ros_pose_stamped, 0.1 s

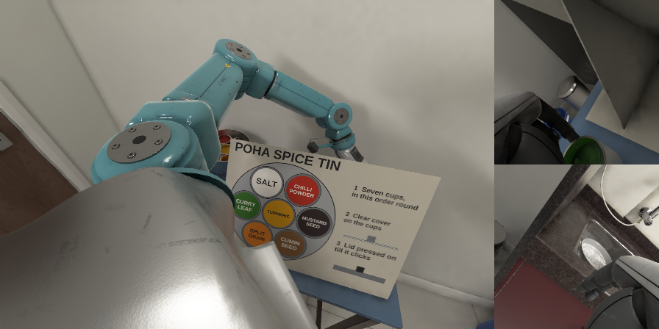R 415 -500 999, 0 0 -100, 67 -74 0, 96, tips 15 -12 123, 21 106 124, 4 106 125. L 495 310 929, 1 0 -100, -46 89 0, 35, tips 15 -12 124, 15 -80 125, 6 -44 68. Base. Head 68 45. Camera 88 75 1399, 26 66 -71, 93 -37 0
right_pose: {position: {x: 0.4149, y: -0.5001, z: 0.9990}, orientation: {x: 0.934, y: 0.358, z: -0.001, w: 0.002}}
right_gripper: {position: 0.0960}
right_thumb: {thumb_x: 0.0151, thumb_y: -0.0119, thumb_z: 0.1231}
right_index: {index_x: 0.0212, index_y: 0.1056, index_z: 0.1243}
right_middle: {middle_x: 0.0041, middle_y: 0.1062, middle_z: 0.1253}
left_pose: {position: {x: 0.4954, y: 0.3104, z: 0.9289}, orientation: {x: -0.236, y: 0.972, z: 0.000, w: 0.003}}
left_gripper: {position: 0.0353}
left_thumb: {thumb_x: 0.0152, thumb_y: -0.0119, thumb_z: 0.1244}
left_index: {index_x: 0.0154, index_y: -0.0805, index_z: 0.1253}
left_middle: {middle_x: 0.0064, middle_y: -0.0440, middle_z: 0.0682}
base: {forward: 0.0000, left: 0.0000, turn_left: 0.000}
head: {pan: 1.188, tilt: 0.786}

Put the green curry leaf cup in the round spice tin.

right_pose: {position: {x: 0.4146, y: -0.4998, z: 0.9994}, orientation: {x: 0.934, y: 0.358, z: -0.001, w: 0.003}}
left_pose: {position: {x: 0.4582, y: 0.3480, z: 0.9444}, orientation: {x: -0.224, y: 0.975, z: -0.003, w: 0.001}}
left_gripper: {position: 0.0204}
left_thumb: {thumb_x: 0.0159, thumb_y: -0.0228, thumb_z: 0.1236}
left_index: {index_x: 0.0162, index_y: -0.0700, index_z: 0.1244}
left_middle: {middle_x: 0.0064, middle_y: -0.0440, middle_z: 0.0656}
base: {forward: -0.0001, left: 0.0001, turn_left: 0.000}
